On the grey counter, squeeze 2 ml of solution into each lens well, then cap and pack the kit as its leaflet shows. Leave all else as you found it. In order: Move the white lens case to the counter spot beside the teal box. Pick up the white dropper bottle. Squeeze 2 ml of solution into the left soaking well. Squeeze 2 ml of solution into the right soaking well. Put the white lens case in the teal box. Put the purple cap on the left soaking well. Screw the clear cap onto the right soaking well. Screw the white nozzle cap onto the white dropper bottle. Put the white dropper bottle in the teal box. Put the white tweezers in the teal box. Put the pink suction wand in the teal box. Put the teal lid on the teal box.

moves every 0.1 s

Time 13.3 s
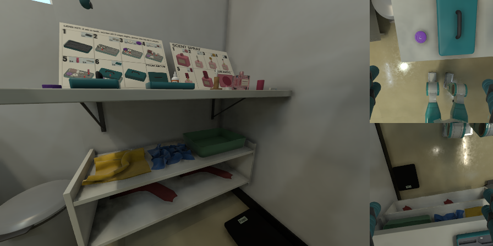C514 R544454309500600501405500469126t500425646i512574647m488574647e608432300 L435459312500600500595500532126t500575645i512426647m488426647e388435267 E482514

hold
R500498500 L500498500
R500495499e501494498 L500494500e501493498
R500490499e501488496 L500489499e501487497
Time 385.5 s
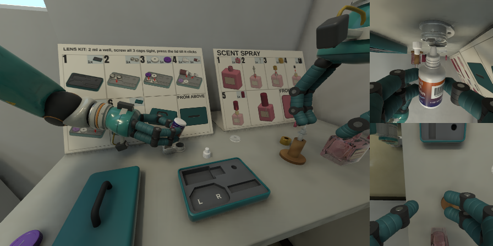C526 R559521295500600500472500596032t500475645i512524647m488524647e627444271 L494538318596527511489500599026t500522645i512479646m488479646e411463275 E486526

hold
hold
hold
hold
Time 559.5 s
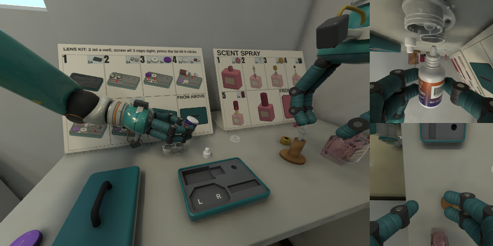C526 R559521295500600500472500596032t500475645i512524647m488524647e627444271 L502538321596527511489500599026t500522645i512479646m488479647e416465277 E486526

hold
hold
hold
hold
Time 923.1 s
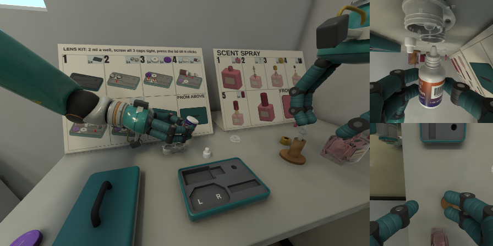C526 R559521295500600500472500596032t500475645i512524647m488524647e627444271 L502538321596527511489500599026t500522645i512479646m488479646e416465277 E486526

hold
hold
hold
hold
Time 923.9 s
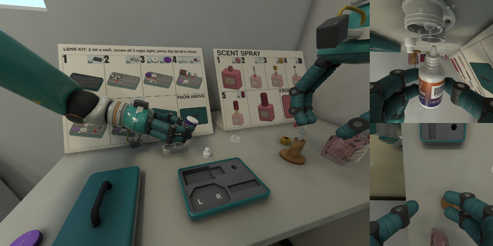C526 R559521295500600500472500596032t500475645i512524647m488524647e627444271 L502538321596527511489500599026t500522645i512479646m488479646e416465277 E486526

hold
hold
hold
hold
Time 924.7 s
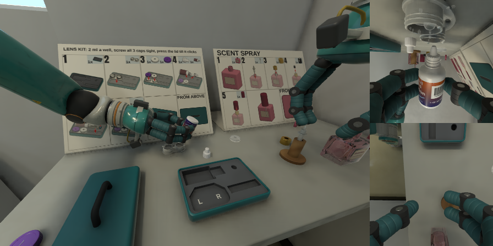C526 R559521295500600500472500596032t500475645i512524647m488524647e627444271 L502538321596527511489500599026t500522645i512479646m488479646e416465277 E486526

hold
hold
hold
hold
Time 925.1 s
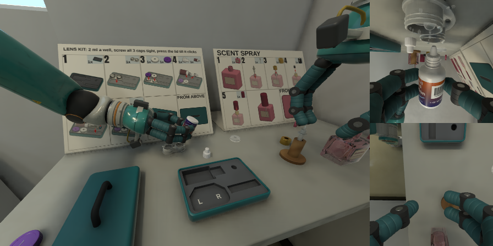C526 R559521295500600500472500596032t500475645i512524647m488524647e627444271 L502538321596527511489500599026t500522645i512479646m488479646e416465277 E486526

hold
hold
hold
hold
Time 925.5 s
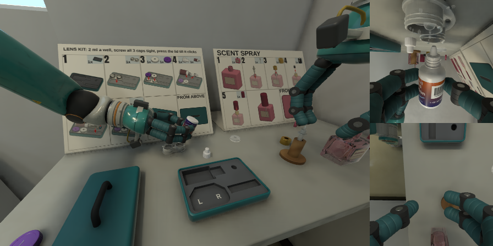C526 R559521295500600500472500596032t500475645i512524647m488524647e627444271 L502538321596527511489500599026t500522645i512479646m488479646e416465277 E486526

hold
hold
hold
hold
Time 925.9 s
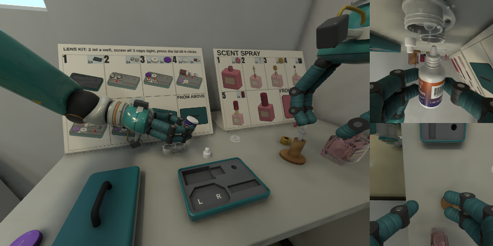C526 R559521295500600500472500596032t500475645i512524647m488524647e627444271 L502538321596527511489500599026t500522645i512479646m488479646e416465277 E486526

hold
hold
hold
hold
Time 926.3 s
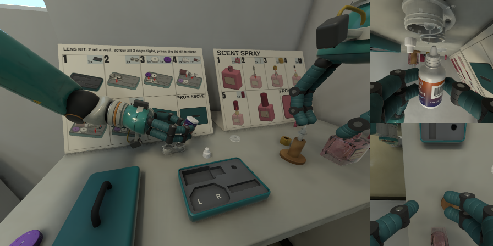C526 R559521295500600500472500596032t500475645i512524647m488524647e627444271 L502538321596527511489500599026t500522645i512479646m488479646e416465277 E486526

hold
hold
hold
hold
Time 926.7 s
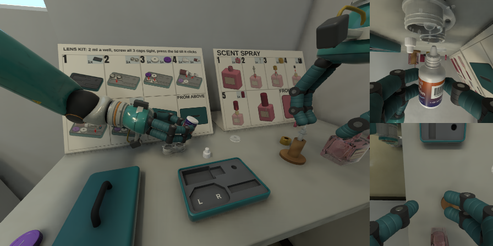C526 R559521295500600500472500596032t500475645i512524647m488524647e627444271 L502538321596527511489500599026t500522645i512479646m488479646e416465277 E486526

hold
hold
hold
hold
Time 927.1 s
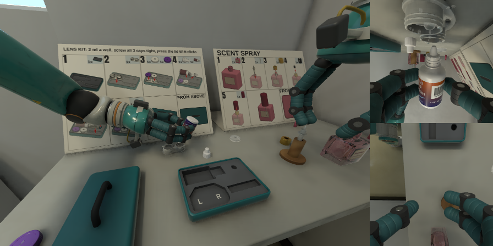C526 R559521295500600500472500596032t500475645i512524647m488524647e627444271 L502538321596527511489500599026t500522645i512479646m488479646e416465277 E486526

hold
hold
hold
hold
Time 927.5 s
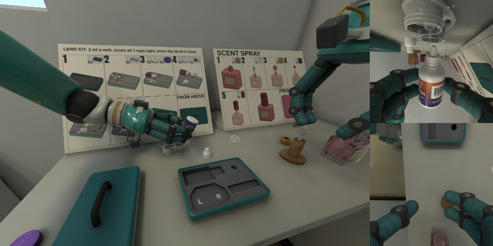C526 R559521295500600500472500596032t500475645i512524647m488524647e627444271 L502538321596527511489500599026t500522645i512479646m488479646e416465277 E486526

hold
hold
hold
hold
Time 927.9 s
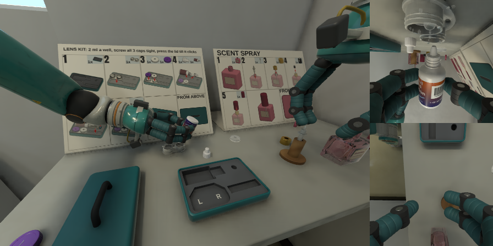C526 R559521295500600500472500596032t500475645i512524647m488524647e627444271 L502538321596527511489500599026t500522645i512479646m488479646e416465277 E486526

hold
hold
hold
hold
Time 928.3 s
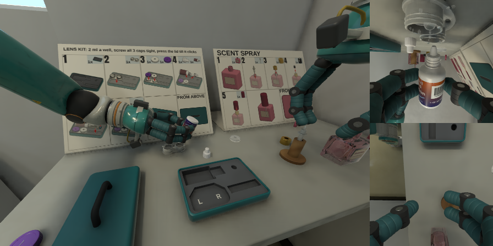C526 R559521295500600500472500596032t500475645i512524647m488524647e627444271 L502538321596527511489500599026t500522645i512479646m488479646e416465277 E486526

hold
hold
hold
hold
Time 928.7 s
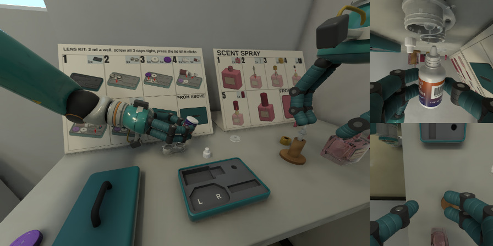C526 R559521295500600500472500596032t500475645i512524647m488524647e627444271 L502538321596527511489500599026t500522645i512479646m488479646e416465277 E486526

hold
hold
hold
hold
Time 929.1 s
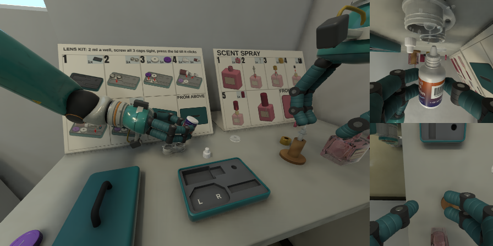C526 R559521295500600500472500596032t500475645i512524647m488524647e627444271 L502538321596527511489500599026t500522645i512479646m488479646e416465277 E486526

hold
hold
hold
hold
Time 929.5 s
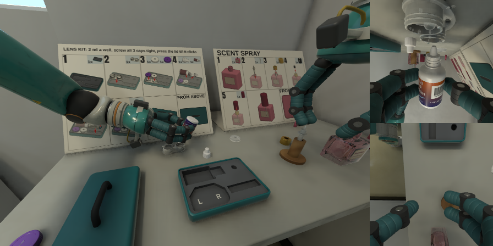C526 R559521295500600500472500596032t500475645i512524647m488524647e627444271 L502538321596527511489500599026t500522645i512479646m488479646e416465277 E486526

hold
hold
hold
hold
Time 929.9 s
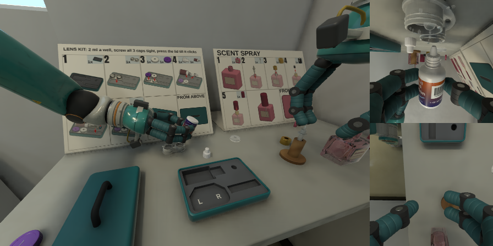C526 R559521295500600500472500596032t500475645i512524647m488524647e627444271 L502538321596527511489500599026t500522645i512479646m488479646e416465277 E486526

hold
hold
hold
hold
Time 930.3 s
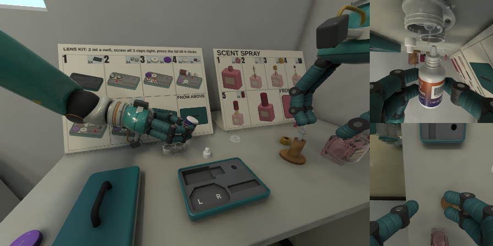C526 R559521295500600500472500596032t500475645i512524647m488524647e627444271 L502538321596527511489500599026t500522645i512479646m488479646e416465277 E486526

hold
hold
hold
hold
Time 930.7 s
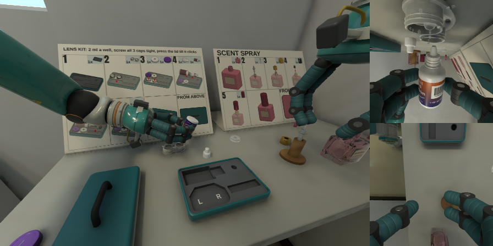C526 R559521295500600500472500596032t500475645i512524647m488524647e627444271 L502538321596527511489500599026t500522645i512479646m488479646e416465277 E486526

hold
hold
hold
hold
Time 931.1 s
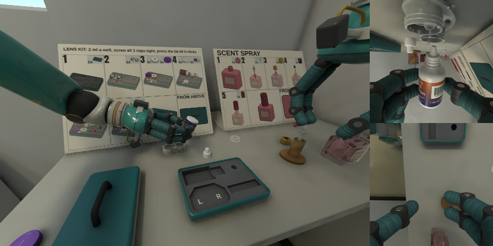C526 R559521295500600500472500596032t500475645i512524647m488524647e627444271 L502538321596527511489500599026t500522645i512479646m488479646e416465277 E486526

hold
hold
hold
hold
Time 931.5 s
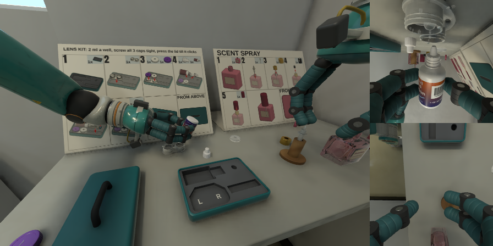C526 R559521295500600500472500596032t500475645i512524647m488524647e627444271 L502538321596527511489500599026t500522645i512479646m488479646e416465277 E486526

hold
hold
hold
hold
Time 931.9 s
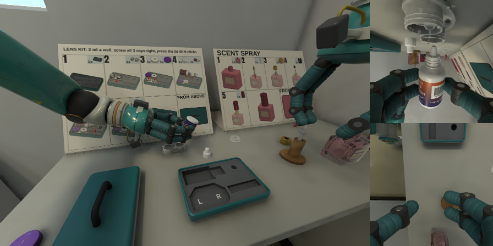C526 R559521295500600500472500596032t500475645i512524647m488524647e627444271 L502538321596527511489500599026t500522645i512479646m488479646e416465277 E486526

hold
hold
hold
hold
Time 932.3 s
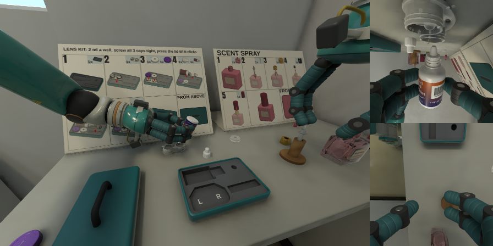C526 R559521295500600500472500596032t500475645i512524647m488524647e627444271 L502538321596527511489500599026t500522645i512479646m488479646e416465277 E486526

hold
hold
hold
hold
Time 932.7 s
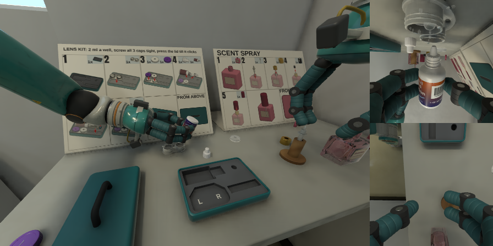C526 R559521295500600500472500596032t500475645i512524647m488524647e627444271 L502538321596527511489500599026t500522645i512479646m488479646e416465277 E486526

hold
hold
hold
hold
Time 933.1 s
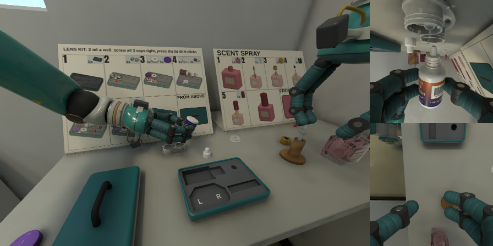C526 R559521295500600500472500596032t500475645i512524647m488524647e627444271 L502538321596527511489500599026t500522645i512479646m488479646e416465277 E486526

hold
hold
hold
hold
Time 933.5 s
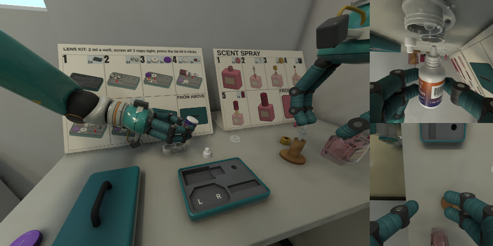C526 R559521295500600500472500596032t500475645i512524647m488524647e627444271 L502538321596527511489500599026t500522645i512479646m488479646e416465277 E486526

hold
hold
hold
hold
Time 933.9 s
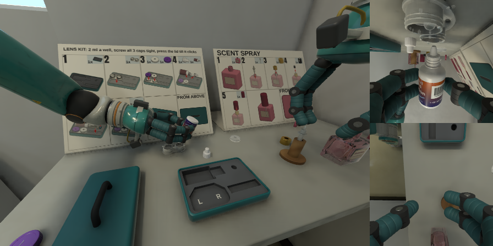C526 R559521295500600500472500596032t500475645i512524647m488524647e627444271 L502538321596527511489500599026t500522645i512479646m488479646e416465277 E486526

hold
hold
hold
hold
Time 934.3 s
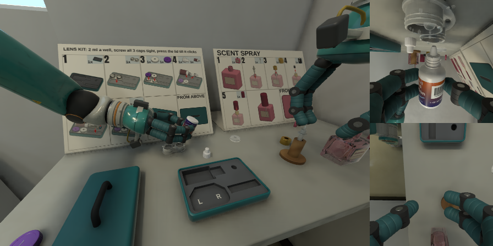C526 R559521295500600500472500596032t500475645i512524647m488524647e627444271 L502538321596527511489500599026t500522645i512479646m488479646e416465277 E486526

hold
hold
hold
hold
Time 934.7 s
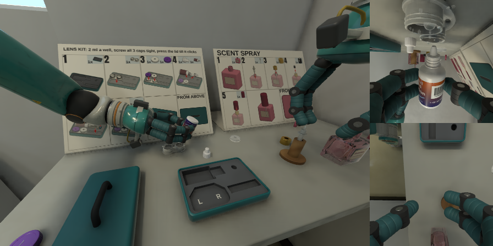C526 R559521295500600500472500596032t500475645i512524647m488524647e627444271 L502538321596527511489500599026t500522645i512479646m488479646e416465277 E486526

hold
hold
hold
hold
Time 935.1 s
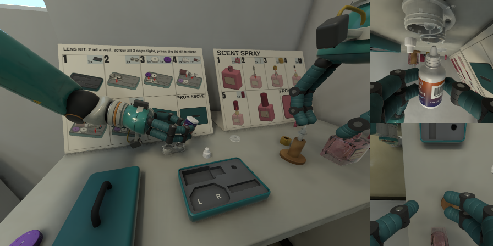C526 R559521295500600500472500596032t500475645i512524647m488524647e627444271 L502538321596527511489500599026t500522645i512479646m488479646e416465277 E486526

hold
hold
hold
hold
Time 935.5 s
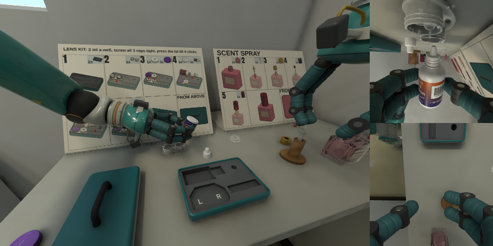C526 R559521295500600500472500596032t500475645i512524647m488524647e627444271 L502538321596527511489500599026t500522645i512479646m488479646e416465277 E486526

hold
hold
hold
hold
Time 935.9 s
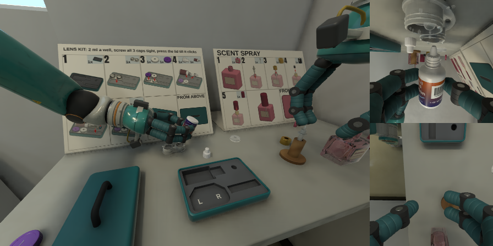C526 R559521295500600500472500596032t500475645i512524647m488524647e627444271 L502538321596527511489500599026t500522645i512479646m488479646e416465277 E486526

hold
hold
hold
hold
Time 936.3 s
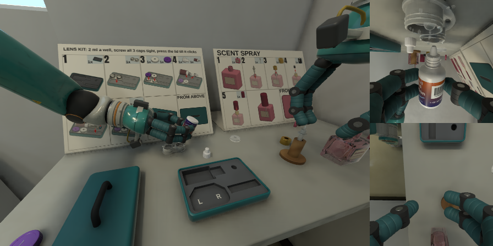C526 R559521295500600500472500596032t500475645i512524647m488524647e627444271 L502538321596527511489500599026t500522645i512479646m488479646e416465277 E486526

hold
hold
hold
hold
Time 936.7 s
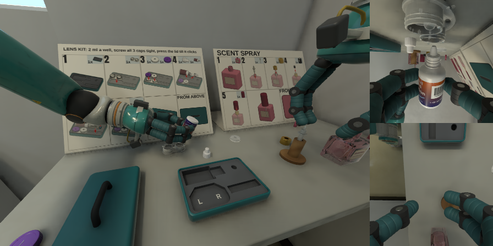C526 R559521295500600500472500596032t500475645i512524647m488524647e627444271 L502538321596527511489500599026t500522645i512479646m488479646e416465277 E486526

hold
hold
hold
hold
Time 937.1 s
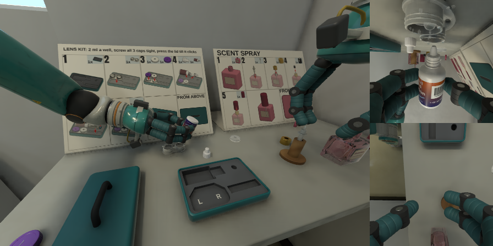C526 R559521295500600500472500596032t500475645i512524647m488524647e627444271 L502538321596527511489500599026t500522645i512479646m488479646e416465277 E486526

hold
hold
hold
hold
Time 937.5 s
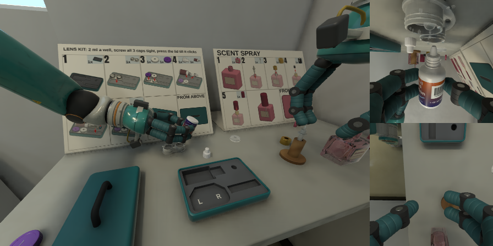C526 R559521295500600500472500596032t500475645i512524647m488524647e627444271 L502538321596527511489500599026t500522645i512479646m488479646e416465277 E486526

hold
hold
hold
hold
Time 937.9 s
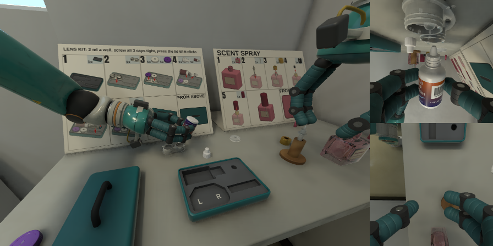C526 R559521295500600500472500596032t500475645i512524647m488524647e627444271 L502538321596527511489500599026t500522645i512479646m488479646e416465277 E486526

hold
hold
hold
hold
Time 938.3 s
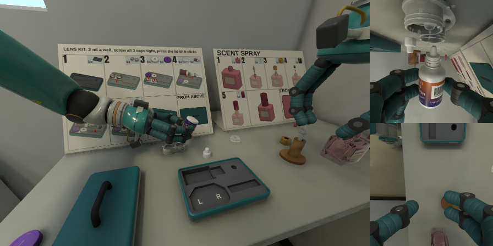C526 R559521295500600500472500596032t500475645i512524647m488524647e627444271 L502538321596527511489500599026t500522645i512479646m488479646e416465277 E486526

hold
hold
hold
hold
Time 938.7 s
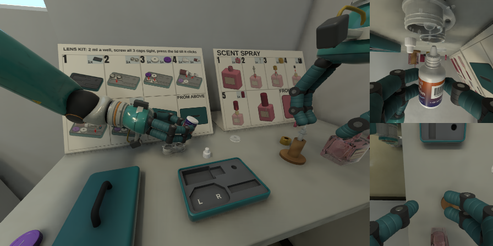C526 R559521295500600500472500596032t500475645i512524647m488524647e627444271 L502538321596527511489500599026t500522645i512479646m488479646e416465277 E486526

hold
hold
hold
hold
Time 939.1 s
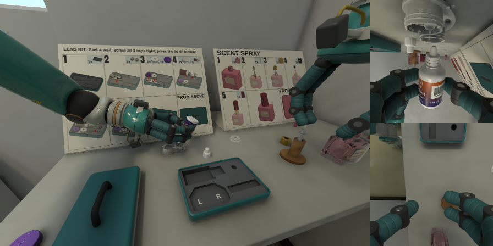C526 R559521295500600500472500596032t500475645i512524647m488524647e627444271 L502538321596527511489500599026t500522645i512479646m488479646e416465277 E486526

hold
hold
hold
hold
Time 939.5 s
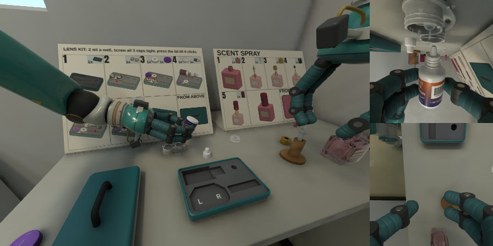C526 R559521295500600500472500596032t500475645i512524647m488524647e627444271 L502538321596527511489500599026t500522645i512479646m488479646e416465277 E486526

hold
hold
hold
hold
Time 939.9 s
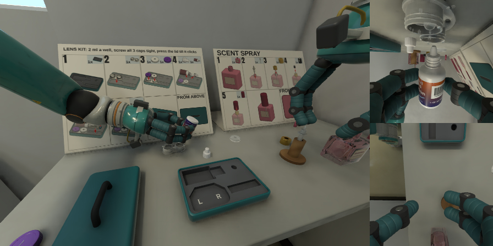C526 R559521295500600500472500596032t500475645i512524647m488524647e627444271 L502538321596527511489500599026t500522645i512479646m488479646e416465277 E486526

hold
hold
Li500509498
hold
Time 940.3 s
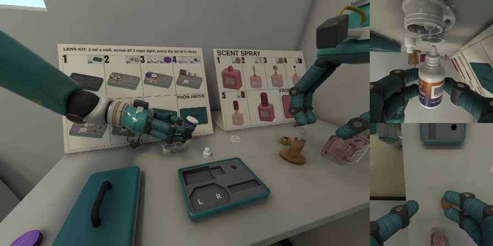C526 R559521295500600500472500596032t500475645i512524647m488524647e627444271 L502538321596527511489500599026t500522645i512479646m488479646e416465277 E486526

hold
hold
hold
hold
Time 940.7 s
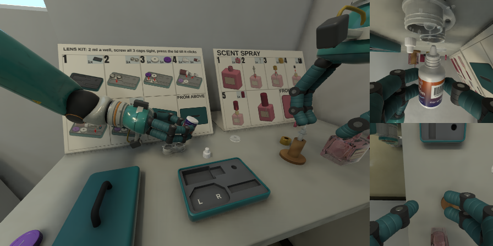C526 R559521295500600500472500596032t500475645i512524647m488524647e627444271 L502538321596527511489500599026t500522645i512479647m488479646e416465277 E486526

hold
hold
hold
hold
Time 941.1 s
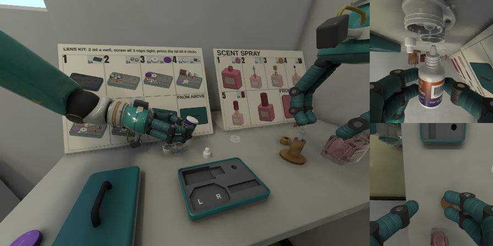C526 R559521295500600500472500596032t500475645i512524647m488524647e627444271 L502538321596527511489500599026t500522645i512479647m488479646e416465277 E486526

hold
hold
hold
hold
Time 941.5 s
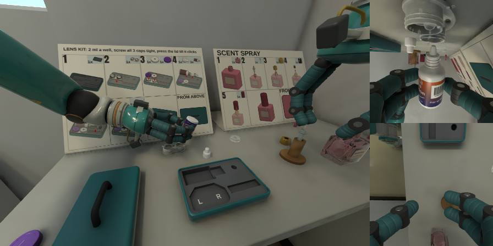C526 R559521295500600500472500596032t500475645i512524647m488524647e627444271 L502538321596527511489500599026t500522645i512479647m488479646e416465277 E486526

hold
hold
hold
hold
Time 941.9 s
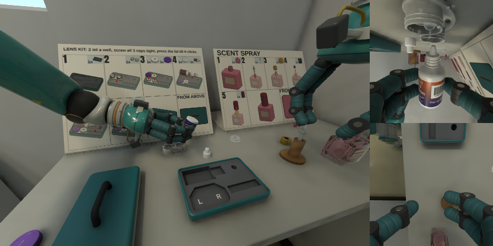C526 R559521295500600500472500596032t500475645i512524647m488524647e627444271 L502538321596527511489500599026t500522645i512479647m488479646e416465277 E486526

hold
hold
hold
hold
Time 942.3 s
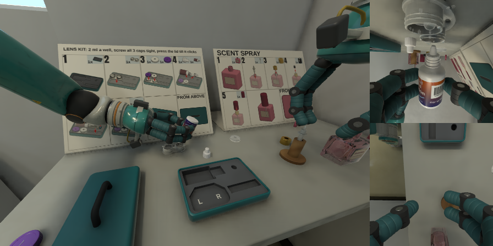C526 R559521295500600500472500596032t500475645i512524647m488524647e627444271 L502538321596527511489500599026t500522645i512479647m488479646e416465277 E486526

hold
hold
hold
hold
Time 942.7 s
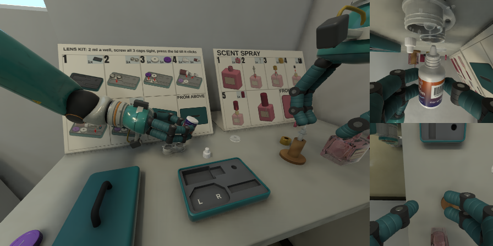C526 R559521295500600500472500596032t500475645i512524647m488524647e627444271 L502538321596527511489500599026t500522645i512479647m488479646e416465277 E486526

hold
hold
hold
hold
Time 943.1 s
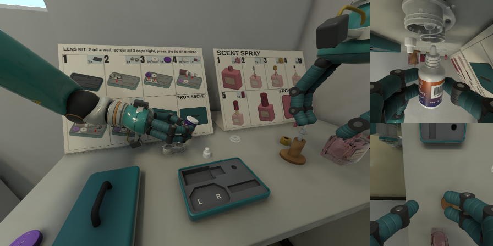C526 R559521295500600500472500596032t500475645i512524647m488524647e627444271 L502538321596527511489500599026t500522645i512479647m488479646e416465277 E486526

hold
hold
hold
hold
